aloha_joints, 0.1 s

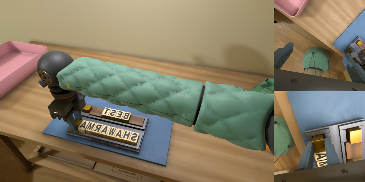R joints 39 36 -66 104 -131 89 -7, 658 -115 852, 0 0 -100, 91 -41 0, 23. L joints 72 39 -78 105 -104 94 -115, 754 116 1126, 0 0 -100, 0 -100 0, 110. Torso joints 896. Camera 272 -253 1305, 74 -12 -66, -15 -99 1
[1.253, 0.672, -1.360, 1.837, -1.815, 1.641, -2.012, 1.00, 0.674, 0.622, -1.154, 1.807, -2.294, 1.553, -0.114, 0.21, 0.896]

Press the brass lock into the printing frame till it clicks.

[1.253, 0.672, -1.360, 1.837, -1.815, 1.641, -2.012, 1.00, 0.673, 0.621, -1.155, 1.805, -2.296, 1.550, -0.115, 0.08, 0.896]
